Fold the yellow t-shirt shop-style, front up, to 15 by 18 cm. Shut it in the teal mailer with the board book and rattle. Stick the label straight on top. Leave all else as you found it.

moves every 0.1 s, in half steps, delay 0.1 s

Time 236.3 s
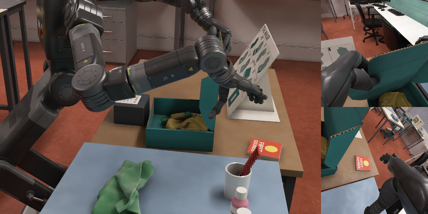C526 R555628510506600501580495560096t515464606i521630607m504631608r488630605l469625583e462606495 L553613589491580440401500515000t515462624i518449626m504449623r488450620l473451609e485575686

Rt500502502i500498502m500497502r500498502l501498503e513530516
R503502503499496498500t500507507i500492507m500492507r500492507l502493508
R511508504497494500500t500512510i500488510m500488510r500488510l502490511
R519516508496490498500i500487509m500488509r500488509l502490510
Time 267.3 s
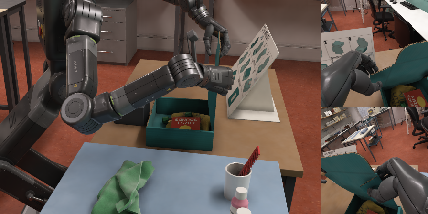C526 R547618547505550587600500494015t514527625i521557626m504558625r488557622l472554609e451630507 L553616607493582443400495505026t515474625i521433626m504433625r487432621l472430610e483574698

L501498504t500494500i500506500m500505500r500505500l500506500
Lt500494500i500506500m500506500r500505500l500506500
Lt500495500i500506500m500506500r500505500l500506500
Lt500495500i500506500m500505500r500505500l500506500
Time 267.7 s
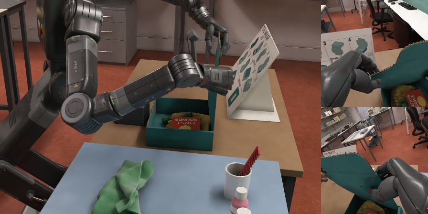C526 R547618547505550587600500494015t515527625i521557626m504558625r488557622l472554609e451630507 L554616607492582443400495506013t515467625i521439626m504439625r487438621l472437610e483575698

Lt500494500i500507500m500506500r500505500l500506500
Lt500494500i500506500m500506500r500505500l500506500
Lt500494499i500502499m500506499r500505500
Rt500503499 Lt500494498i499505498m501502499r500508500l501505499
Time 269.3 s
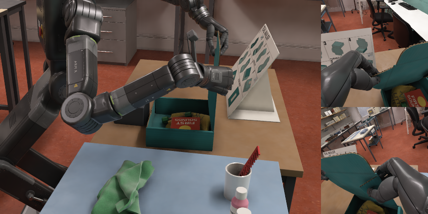C526 R547618547505550587600500494016t515527624i521556626m504558625r488557622l472554609e451630507 L554616607493582443400495506000t515461625i521449626m504448625r488451622l473451609e483575698

L490498500500484500500
L487498500500480500500
L486498501500476500500e501480494
L486498498498474501500e499476493
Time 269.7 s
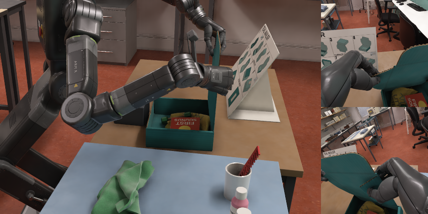C526 R547618547505550587600500494015t514527624i521556626m504558625r488557622l472555609e451630507 L552616607499582443400495494000t515461625i521450625m504447625r488451622l473451609e482573699

L486498498498472501500e501482489
L485498497500472500500t504475489i499510496m500504498r500505497e504502486
L485498497500472500500e507522484
Ri500500499 L486498496498472501500e507532484
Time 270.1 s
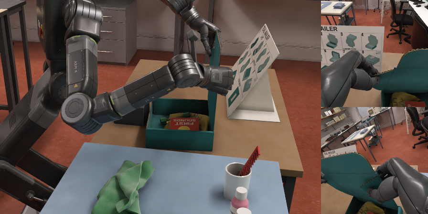C526 R547618547505550587600500494015t514527624i521556626m504558625r488557622l472555610e451630507 L550616607512582444404495473000t514461625i520450625m504447625r487450622l473451609e483571697

L486500496498474501500e508528478
L485500494500474500500e507514474
L485498491500472500500t506475490i500509496m501506497e508504468
Rt501503500i499499500 L485498491500472500500m501507497r501501500
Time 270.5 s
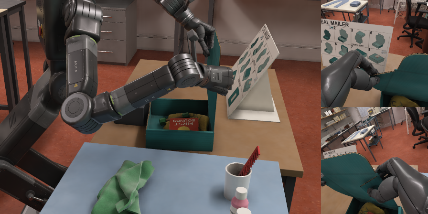C526 R547618547505550587600500494015t514527624i521556625m504558625r488557622l472555610e451630507 L548616606522582447411495455000t513461624i520450625m503445626r488455620l473451609e484574694

Rt501504500m500499500r500499500 L484500490500472500500
L485498491500472500500
L486500488500474500500t508475490m501509496
L487500487500474500500
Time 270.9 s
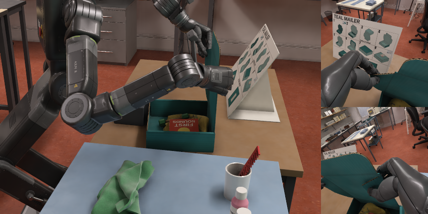C526 R547618547505550587600500494013t514529624i521555625m504557625r488556622l472555610e451630507 L545616605530582451420495441000t513461624i521450625m504444626r488454620l473451609e485574689

Rt502502499 L487500487500472500500
Rm500501500 L489500486500472500500
Rt501501500 L490500485500472500500e501492448
Rt501501500 L489498483500474500500t509475489m500511495
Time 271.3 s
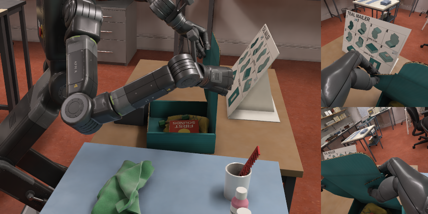C526 R547618547505550586600500494013t514529624i520555625m504557625r488556622l472555610e451630507 L544616603539582458432494427000t513461624i521450625m505444627r488454620l473451609e486574681

L489498483502476499500
L492500483502478499500
L493500485499480498500
L494498489499486498500t510475489
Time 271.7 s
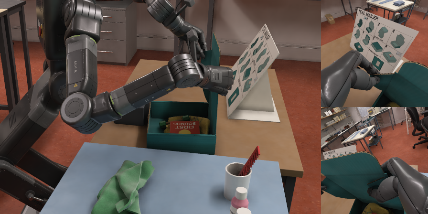C526 R547618547505550587600500494014t514528624i520555625m504558625r488556622l471555610e451630507 L542616600545582465445495417000t513461624i521450625m505444627r488454620l473451609e486573672

L496498495500492500500
L499498498
L500498500
hold
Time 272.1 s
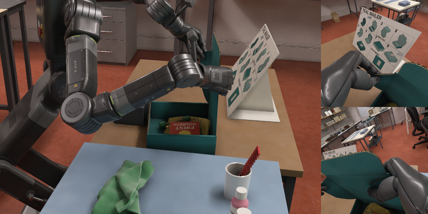C526 R547618547505550587600500494014t514528624i520555625m504558625r488556622l471555610e451630507 L542616598546582467449494414000t514461624i521450625m505444627r488454620l473451609e486574668

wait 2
Rt501509498i500497499m500498499r500499499 Lt511475489i499508496m500511494
Rt502518495i500492497m501495498r500498499l501498499
Rt503526491i500488495m501493497r500497499l501497499
Rt502522492
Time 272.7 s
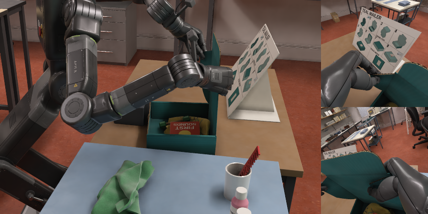C526 R547618547505550587600500494008t515532624i521554624m504556624r488556621l472555610e451630507 L542616598546582467449494414000t514461625i522450625m504444626r488454620l473451609e486574668

Rt502522492i499488495m500495498r500497499
Rr500497499
Rl502497499 Lt512474489
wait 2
R500496503
R499496506
R499498508500502500500
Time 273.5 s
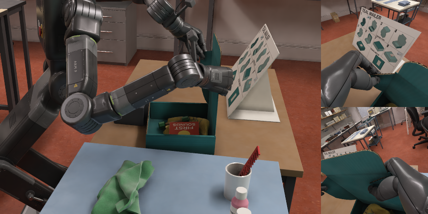C526 R547618547505550587600500494005t515533624i521553624m504554624r487555621l472555609e451630507 L542616598546582467449494414000t514461625i522450625m504444626r488454620l473451609e486574668

R499498511
R500496513 Lt513474489i498508497
R500496516
R500496516
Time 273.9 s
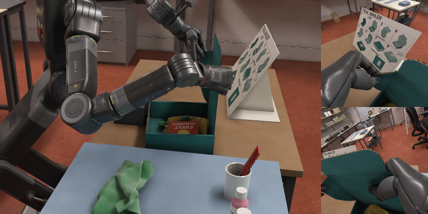C526 R548618549506550586600500493005t515534623i521553624m504554624r488554621l472554609e451630508 L542616599546582467449494414000t515460624i521449626m504444626r488454620l473451609e486574668

R498498517501502502500
R498498517
R499500518 Lt512476489i500511496
R501498517500500500500
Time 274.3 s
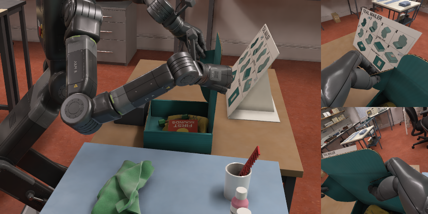C526 R548618551507549587600500492005t515534623i521553624m504554624r488554621l472553609e451631508 L542616599547582467449495414000t516459624i521448626m504445625r488454620l473451609e486574668

R501498517t501521492i499487495r501497499l500499500
R498496517500500500500 Lt509476489i498513495
R498496517
R498498517500500500500 Lm500507497
